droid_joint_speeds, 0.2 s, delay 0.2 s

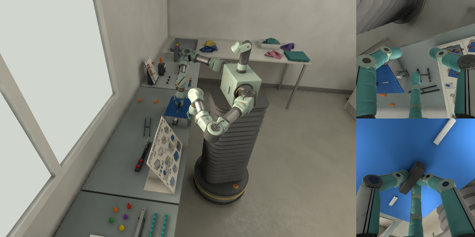R joints 99 45 -120 123 -122 79 72, 407 -219 117, 2 -1 -100, -96 28 -2, 7, tips 0 -21 146, 5 5 144, -5 4 145. L joints 78 43 -68 130 -123 122 129, 353 149 240, -10 -14 -98, 11 98 -15, 54, tips 0 35 146, 30 -17 147, -31 -18 147. Torso joints 437. Base. Camera 634 1233 1143, -11 -77 -63, -99 13 2

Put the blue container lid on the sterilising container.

[0.01, 0.00, 0.01, -0.01, 0.01, 0.00, -0.01, 0.93, 0.000, -0.046, 0.015, 0.047, 0.032, 0.026, -0.051, 0.028, 0.026, 0.00, 0.00, 0.00, 0.00, 0.00, 0.00, 0.00, 0.62, 0.000, 0.000, 0.000, 0.000, 0.000, 0.000, 0.000, 0.000, 0.000, 0.000, 0.000, 0.000, 0.00]
